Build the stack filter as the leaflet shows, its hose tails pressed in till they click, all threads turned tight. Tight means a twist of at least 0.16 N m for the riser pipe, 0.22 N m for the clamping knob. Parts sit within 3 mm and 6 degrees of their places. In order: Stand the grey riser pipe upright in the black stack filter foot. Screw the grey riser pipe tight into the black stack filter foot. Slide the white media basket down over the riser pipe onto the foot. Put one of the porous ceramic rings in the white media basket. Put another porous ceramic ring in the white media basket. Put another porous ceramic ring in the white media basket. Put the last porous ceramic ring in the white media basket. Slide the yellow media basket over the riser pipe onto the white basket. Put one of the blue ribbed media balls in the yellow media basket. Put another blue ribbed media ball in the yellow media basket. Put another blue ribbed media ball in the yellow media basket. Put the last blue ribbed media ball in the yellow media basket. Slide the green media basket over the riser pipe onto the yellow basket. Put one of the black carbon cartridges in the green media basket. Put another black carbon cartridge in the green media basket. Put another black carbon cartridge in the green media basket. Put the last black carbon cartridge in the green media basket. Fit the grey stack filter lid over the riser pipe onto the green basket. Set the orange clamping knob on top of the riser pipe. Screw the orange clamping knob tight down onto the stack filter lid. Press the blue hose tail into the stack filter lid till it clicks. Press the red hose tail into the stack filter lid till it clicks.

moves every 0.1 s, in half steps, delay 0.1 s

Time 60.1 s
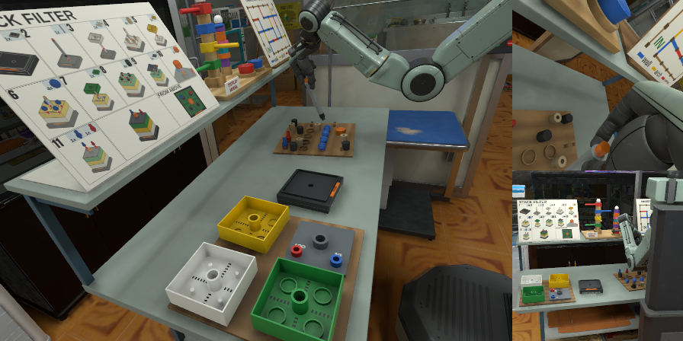C531 R539568506531594515456500590006t520538648i521573650m508553583r487549574e605558443

R496500450497478507500i500496499m500500499r500500499
R493500434495472507500
R493502426493468507500
R493504426491466508500t501505499i501495499m500500498r500501499
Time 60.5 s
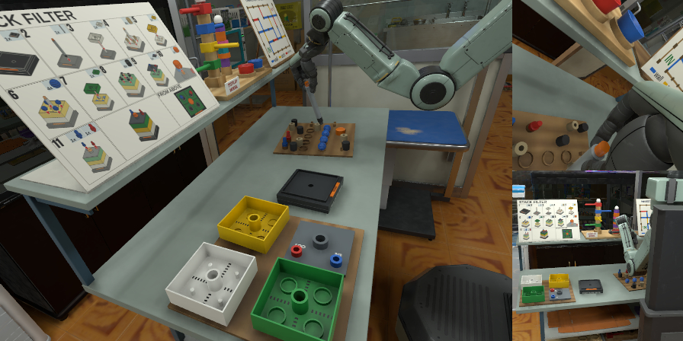C531 R537569495523596518441499581006t520538648i521573650m508553582r487549573e609563438

R493504426491466508500t501506499m500501497r500501498
R491502426491466506500t501507498i501494498m500500497r500501497
R491502426491466506500t501508498i501493498m500500497r500501497
R491502426489466506500t500509498i501491497m500501497r499501497
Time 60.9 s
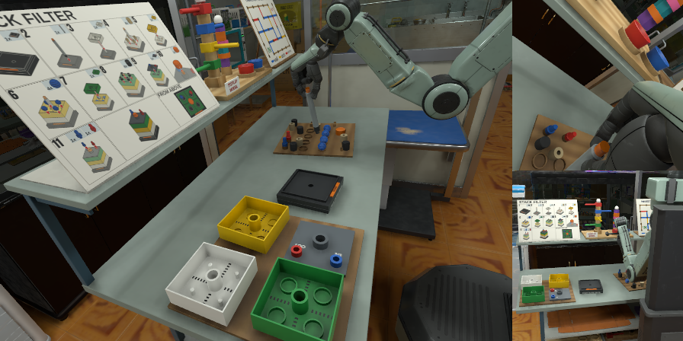C531 R535569478513598517422500563005t520539648i521573650m508553579r487551570e615568433

R491502426489468504500
R491504428489468504500m500501498
R491504426489466504500t501509498
R491502428489466504500
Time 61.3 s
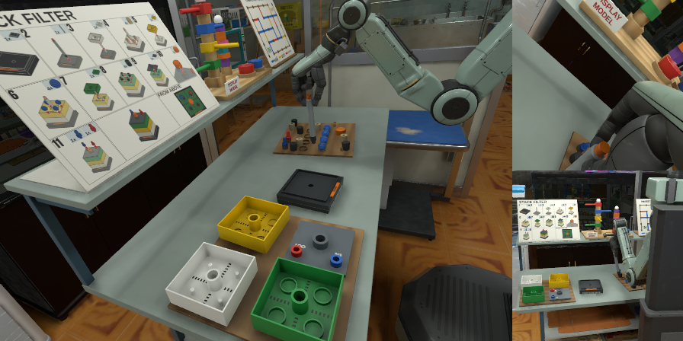C531 R532570462506599512409500541006t520539649i521573649m508554576r486551568e619571429

R491502428488466502500
R489502427488466502500
R489504427488466502500
R489504429488466500500
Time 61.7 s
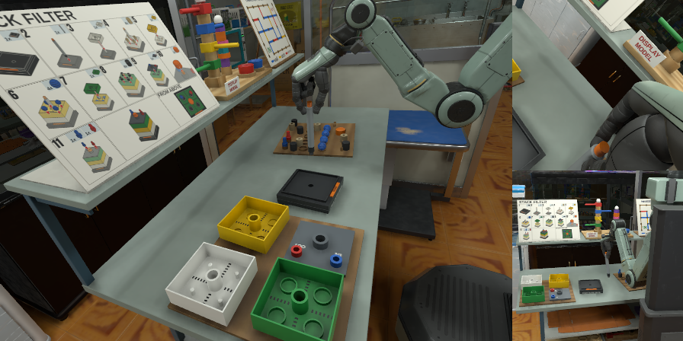C531 R530571445501600506401500516006t520539649i521573649m508554576r486551568e620572427

R489502429488466500500
R487502429488468500500
R488502431487468499500
R489504435489470498500
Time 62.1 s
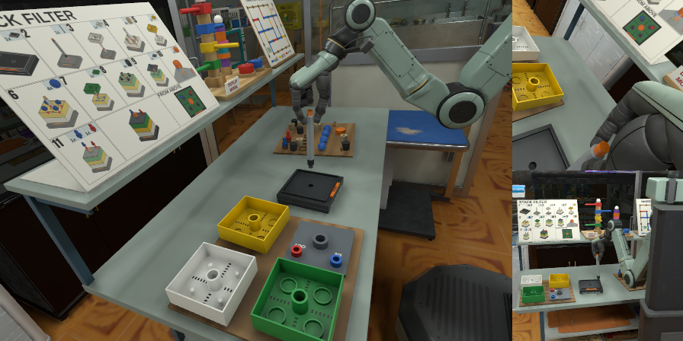C531 R527572427501600497401501488006t520539649i521573649m508554576r486551568e619572425

R492506451491476498500
R495510466494484499500
R497516484496492501500
R499520494t501506499i501495499
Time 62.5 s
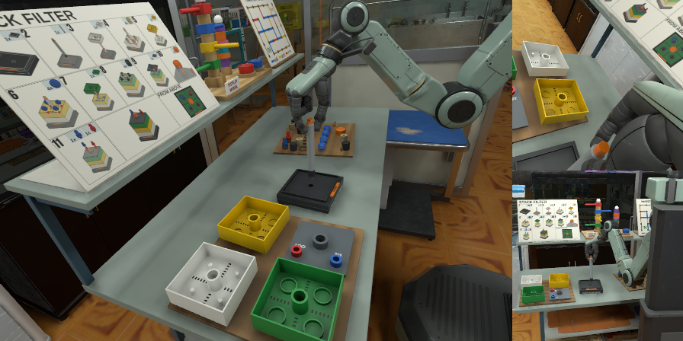C531 R525574419502600493403501475006t520539649i521573649m508554576r486551568e618572424

R500514500t501503499i500497499m500499501r500500501
Rm500499503r501499502
Rr501499503
Rm500500503
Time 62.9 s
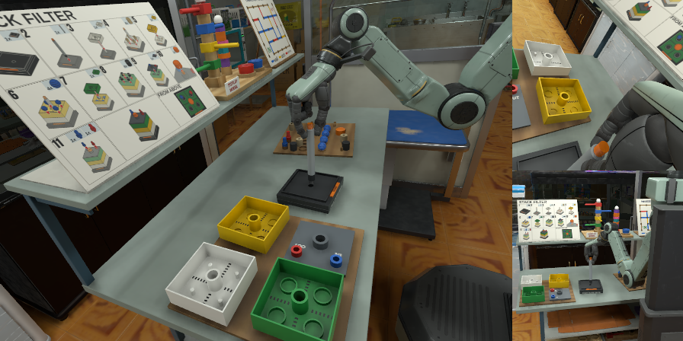C531 R525576419502600492403500475006t520538649i521573650m508553578r486551569e619572424

R500500500498500500500
R502500502
R503498504496500503500
hold
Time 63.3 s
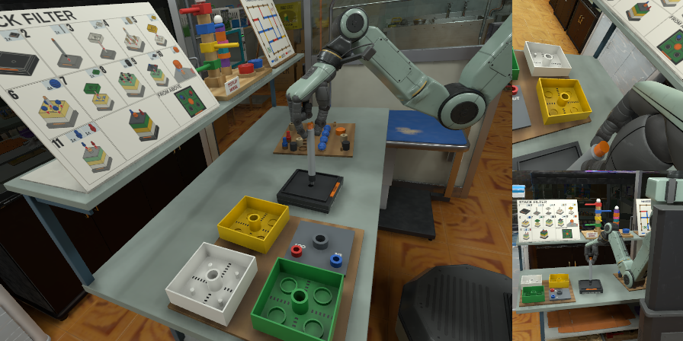C531 R526576419501600491403499475006t520538649i521573650m508553580r487550571e620572424

R502500502496500503500
hold
hold
hold
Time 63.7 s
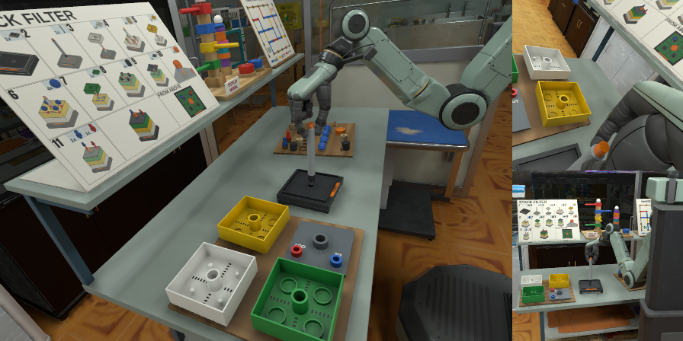C531 R526576419500599489403497475006t520538649i521573650m508553580r487550571e621573424

hold
hold
hold
hold
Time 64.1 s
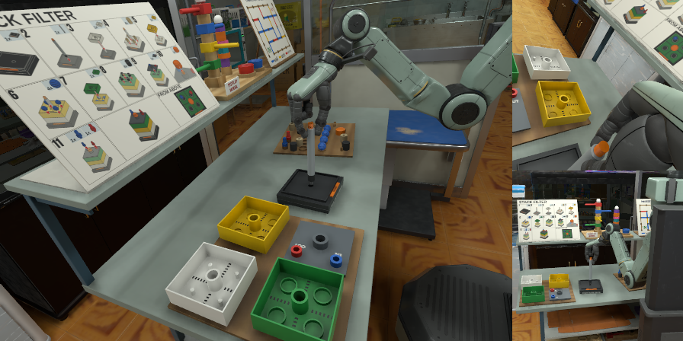C531 R526576419500599489403497475006t520538649i521573650m508553580r487550571e621573424

R500500502
R499500504
hold
hold
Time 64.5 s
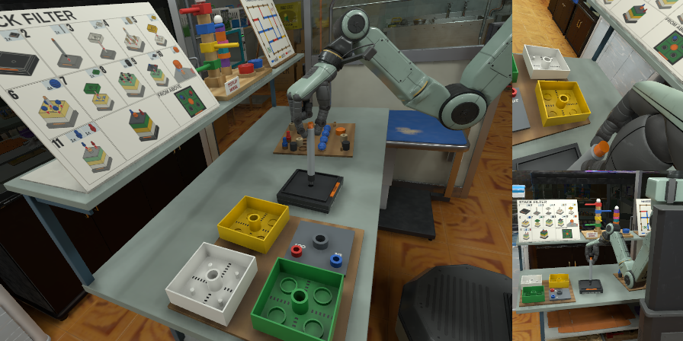C531 R526576420500599489403497475006t520538649i521573650m508553580r487550571e620573425

R500502500
R500506500
R500510500
R500510500
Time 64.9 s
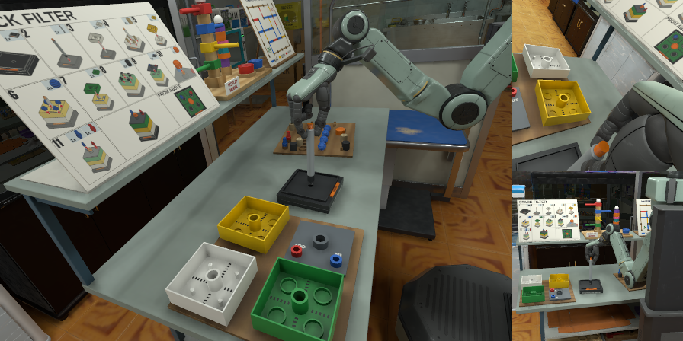C531 R526577420500599489403498475006t520538649i521573650m508553580r487550571e621573425

R500508500
R500506500
R500504500
hold
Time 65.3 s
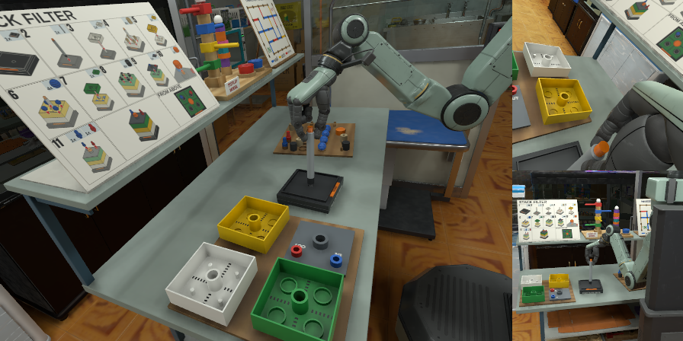C531 R526579420500599489403497475006t520539648i521574650m508553580r487550571e622574424

Rt500504499m500500501r500500501
Rt500503499
Rt500502499i501497499
R502500500t500501500i500499500m500500499r500500499
Rt500499500i499500500r500500499
Ri500501500
Rt500498500
Rt500498500i500501500
Rt500496500i499503500
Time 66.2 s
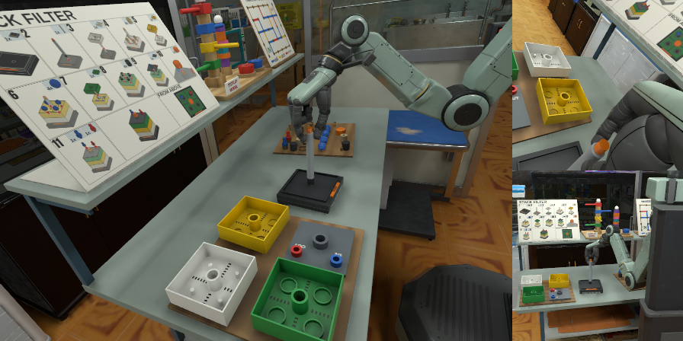C531 R526579420500599489403497475008t520538648i521577650m508553580r487550571e622574424

Rt500493500i499507499m500500502r500499503
Ri499506500r500498505
Rt500495500i500503500m500500502r500499506
Rm500500503r500499505
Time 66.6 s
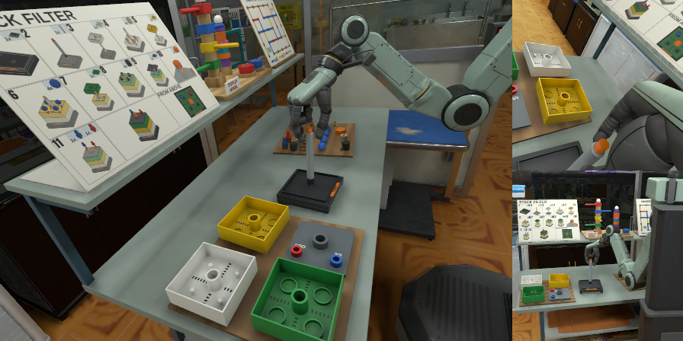C531 R526579420500599489403497475018t520531648i520583650m508553581r487549575e622574424

Rr500500504
Rm499500503
Rm499500503
hold
Rm500500503
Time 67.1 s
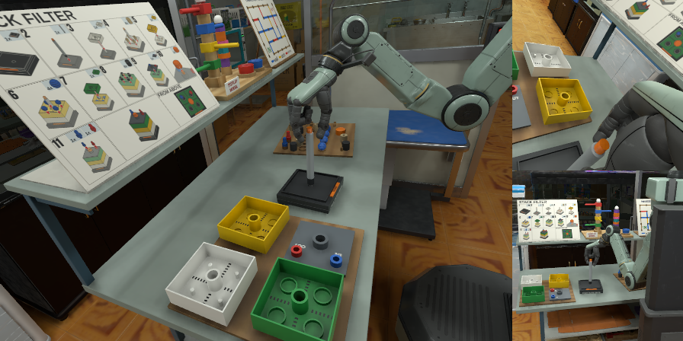C531 R526579420500599489403497475019t520530648i520583650m508553586r487549579e622574424

R500492500m500500503e500492500
R500478500e500478500
R500464500m500500502e500464500
R500454500e498458500
R500448500e494456501
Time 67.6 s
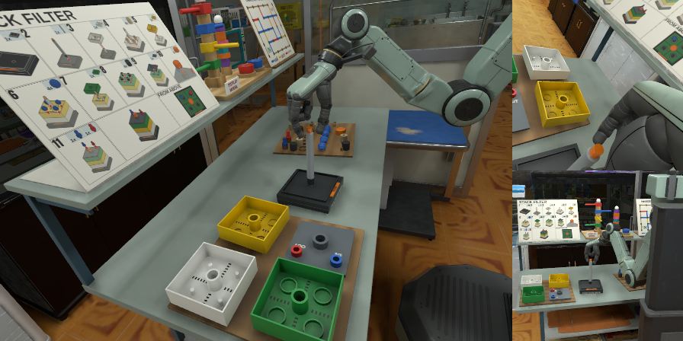C531 R526574420500599489403497475019t520530648i520583650m508553588r487549579e622569424

R500454500e496458501
R500460500e500460500
R500460500e500460500
R500460500e500460500
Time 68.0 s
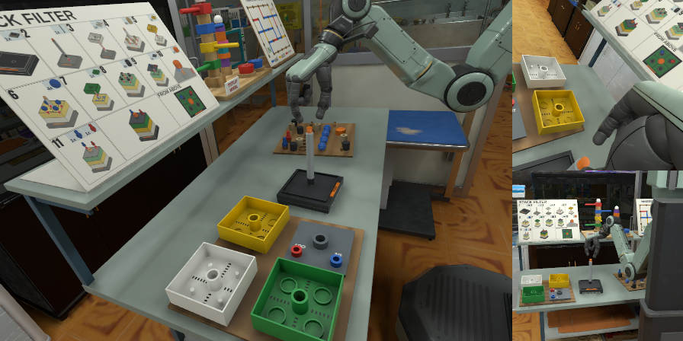C531 R526563420500599489403497475019t520530648i520583650m508553589r487549579e621558424

R500462500e502462500
R500460500e502460500
R500460502e502460500
R500462502e502460500
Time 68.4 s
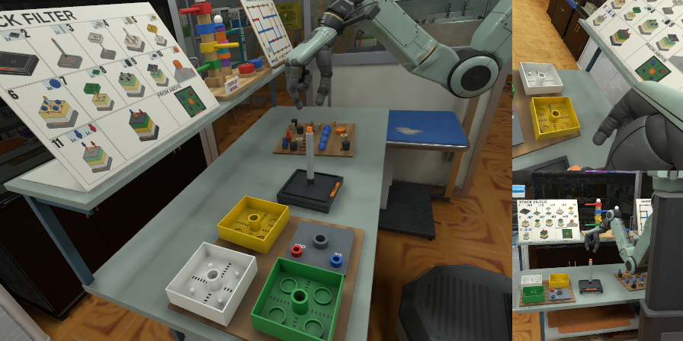C531 R526555420500599489403497475019t520530648i520583650m508553589r487549579e621551424

R500472500e508464498
R500486500e508478498
R502496500
hold
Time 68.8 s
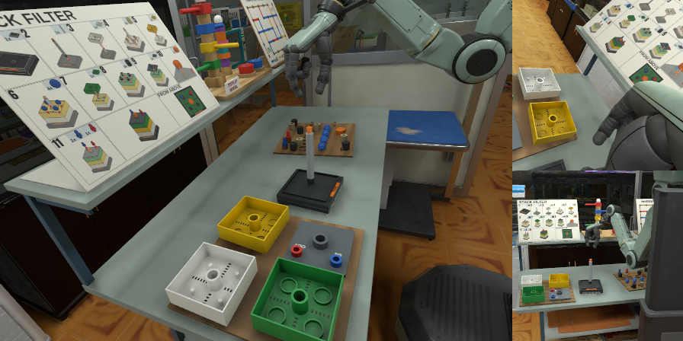C531 R526549420500599489403497475019t520530648i520583650m508553589r487549579e622544424

hold
hold
hold
Rt499497501i500503501m500500502
Rt499487503i500515503m499499517
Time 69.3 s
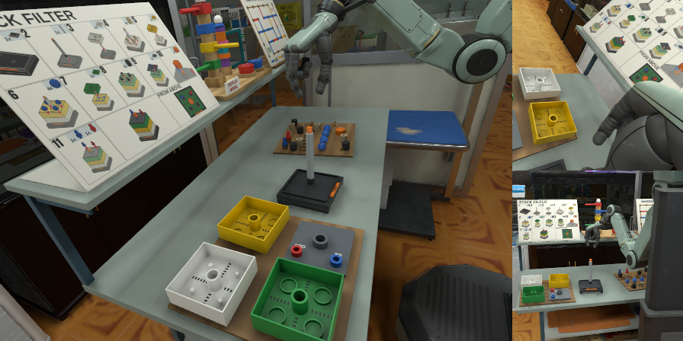C531 R526549420500599489403497475019t520530648i520583650m508553589r487549579e622544424

Rt499472502i502528502m498518543
Rt500466499i506534498m497556555
Rt501470497i509526497m499570541
Ri508515497m502549516
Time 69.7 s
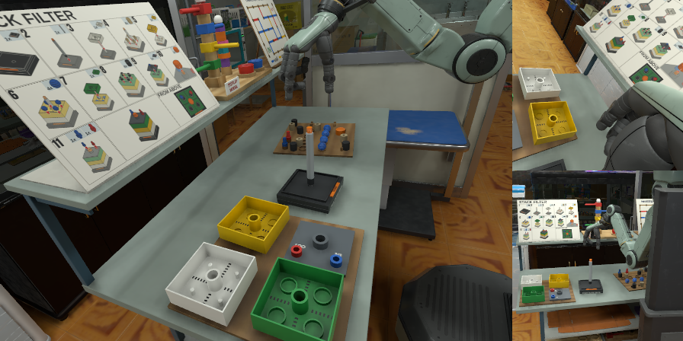C531 R526549420500599489403497475082t519499650i524615651m505585643r487549579e622544424

Rm503526502
hold
Rm501506500
hold
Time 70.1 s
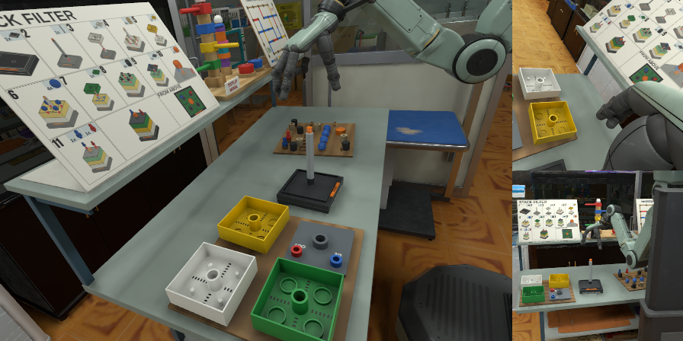C531 R526549420500599489403497475115t520487647i531625649m508626650r487549579e622544424

hold
R500504500502494500500t500505502i500497501m500499500
R500508498502486500500t500509501i500494501m500496500
R498512498502478500500t500511501i500491501m500492500
R498516500502474500500t500510500i500490500m500490500
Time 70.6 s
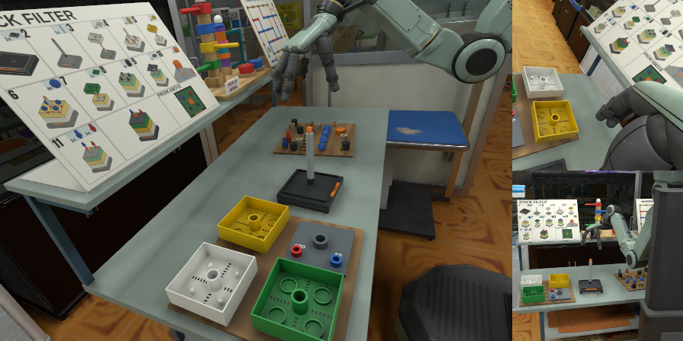C531 R526550420501600490405498468111t520492648i530620650m508623650r487549579e621543425

R500516500504472499500i500490500m500489500
R500516500504472499500t500506501i500490500m500489500
R500516500504472497500t500503499i500490500m500489500
R500516498502472498500t499502498i500490500m500489500
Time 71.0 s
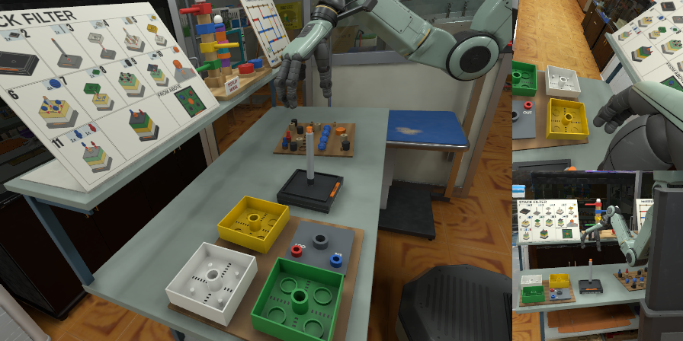C531 R526553420503600493413500451089t520502651i530609650m508611650r487549579e619542426

R500516498502470500500t499505499i500490500m500489500
R500516500504470501500t500508500i500490500m500489500
R500516500504472501500t500510500i500489500m500489500
R500518498504472499500t500510500i500489500m500489500
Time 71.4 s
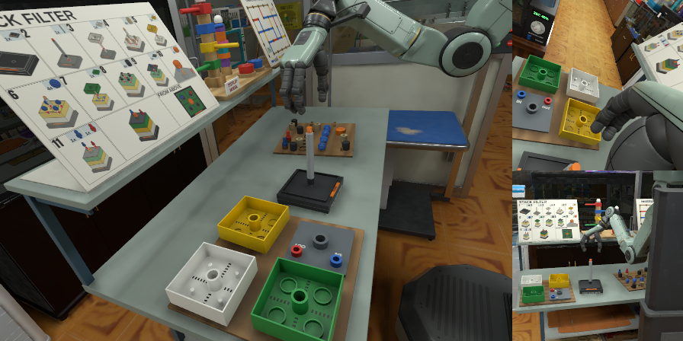C531 R526557420505600497428502430067t519509649i530594650m508596650r487549579e615539428

R500516498504472499500t500510500i500489500m500489500
R500516498502472500500t500510500i500494500m500495500
R500518498502472502500t500510500i500495500m500495500
R500516500504472501500t500511500m500496500
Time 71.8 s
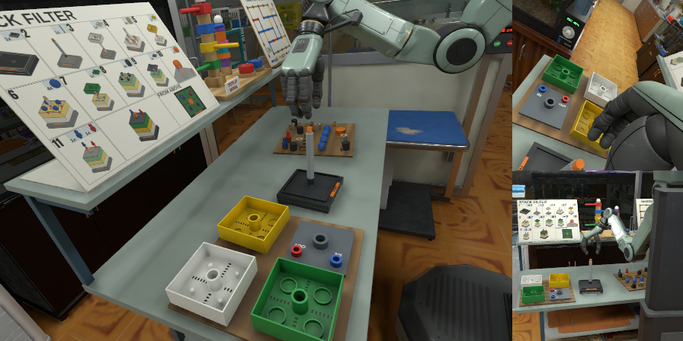C531 R526561419506600500443504418045t519520649i530583650m508585650r487549579e612537428

R502516500504470501500t500501499i500497499m500498499
R502516498502470502500t500505499i500496499m500495499r500500499
R500516498502472502500t500502500i501500500m500499500r500500501
R500516500504472501500t500504500i500501500
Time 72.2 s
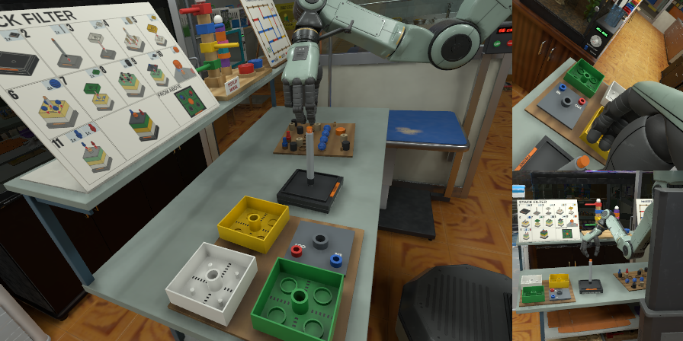C531 R526565419504600504463505407034t519527648i530579650m508581649r487549579e609535429

R500516500504472501500t500500501i500501500r500500501
R502516498502472502500t500504499i500498499m500498499r500500499
R500516498502472502500t500501500i500501500m500501500r500500499
R500518500502474502500t500502500i500501500m500501500
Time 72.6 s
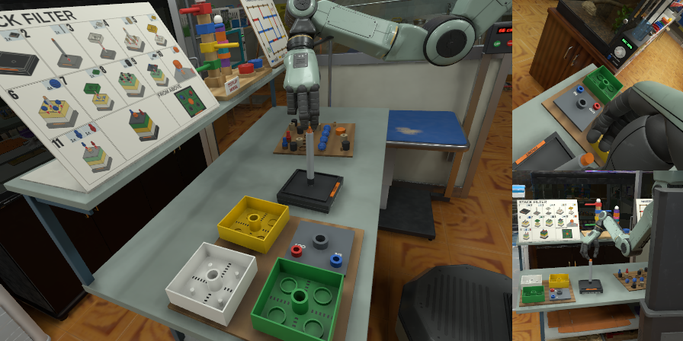C531 R526569419501600507486508401029t520531649i531579649m508579649r487549580e605532428

R502518500502480502500m500501501
R502516500502484500500
R500514500500488500500
R500512500500490500500
